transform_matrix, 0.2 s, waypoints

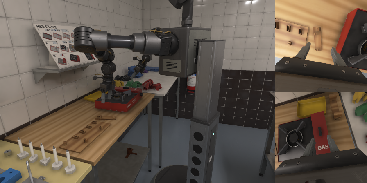R 514 -10 195, 57 21 -79, 35 -94 0, 40. L 403 381 133, 16 6 -99, 34 -94 0, 69. Camera -444 1059 513, 62 -73 -30, -77 -64 -2
right matrix: 0.745 0.347 0.570 0.514 0.273 -0.938 0.215 -0.010 0.609 -0.005 -0.793 0.195; gripper: 0.040
left matrix: 0.925 0.343 0.162 0.403 0.338 -0.939 0.058 0.381 0.172 0.001 -0.985 0.133; gripper: 0.069

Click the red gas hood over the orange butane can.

right matrix: 0.742 0.338 0.579 0.502 0.270 -0.941 0.203 -0.017 0.614 0.005 -0.789 0.213
left matrix: 0.923 0.344 0.170 0.402 0.339 -0.939 0.060 0.381 0.180 0.003 -0.984 0.133
